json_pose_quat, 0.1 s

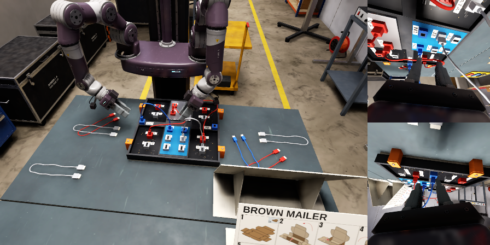R 334 -148 120, 7 73 -68, -96 -14 -26, 36. L 380 126 163, 17 -52 -84, 99 8 15, 36. Base. Camera 1129 198 837, -72 -7 -69, -9 100 0
{"right": {"position": [0.334, -0.148, 0.120], "rotation": [0.341, -0.726, 0.559, 0.211], "gripper": 0.036}, "left": {"position": [0.380, 0.126, 0.163], "rotation": [0.252, 0.664, 0.690, -0.135], "gripper": 0.036}, "base": [0.000, 0.000, 0.000]}

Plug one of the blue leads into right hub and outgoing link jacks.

{"right": {"position": [0.342, -0.171, 0.111], "rotation": [0.382, -0.796, 0.445, 0.151]}, "left": {"position": [0.386, 0.139, 0.211], "rotation": [0.252, 0.656, 0.711, -0.024]}}
